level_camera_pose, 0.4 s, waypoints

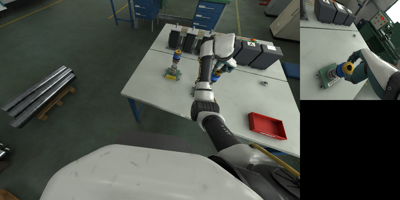R 423 451 468, 0 100 -1, 97 0 24, 38, tips 15 20 124, 24 73 125, 6 74 125, -10 40 65, -21 39 59. Base. Camera 698, 0 86 50, 100 0 0
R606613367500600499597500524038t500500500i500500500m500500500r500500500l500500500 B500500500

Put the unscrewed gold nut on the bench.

R606611367500600500564500577021t502529492i499485497m499485496r500500496l501501496
